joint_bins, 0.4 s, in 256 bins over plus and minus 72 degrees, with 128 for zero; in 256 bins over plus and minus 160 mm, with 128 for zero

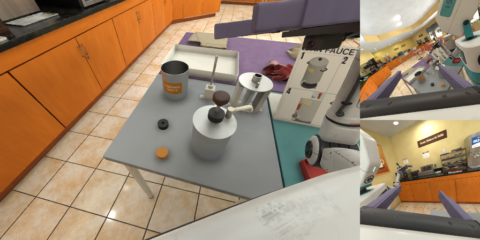R joints 32 39 23 125 -58 84 6, 346 -172 406, 19 98 -7, 90 -21 -38, 128. L joints 9 68 52 99 -35 93 -47, 319 360 467, 37 -92 -10, -89 -33 -30, 128. Torso joints 311. Base. Head -17 50. Camera 144 -23 475, 61 -19 -77, -30 -96 0

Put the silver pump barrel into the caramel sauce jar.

128 128 128 128 128 128 128 255 128 128 129 128 128 128 128 255 128 204 123 117 128 128
